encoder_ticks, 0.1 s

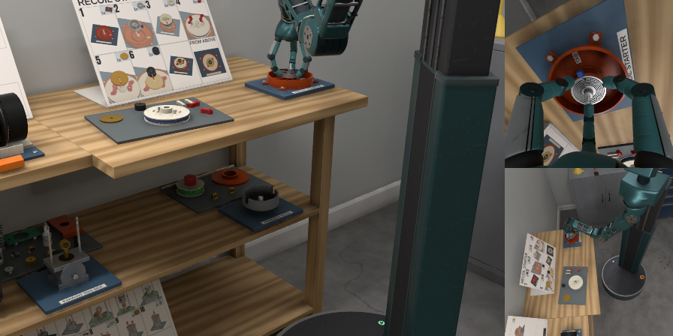R joints 75 28 84 -18 -76 -153, 181 -499 51, 0 0 -100, 23 97 0, 49, tips 0 -34 152, 28 16 152, -28 16 152. Torso joints 722. Base. Camera 351 1373 555, -3 -92 -40, -100 3 2
2901,2362,2999,1842,1188,309,49,0,-34,152,28,16,152,-28,16,152,722,0,0,2048

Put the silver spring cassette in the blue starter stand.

2901,2357,2980,1840,1212,317,34,0,-21,149,14,6,147,-15,5,146,722,0,0,2048
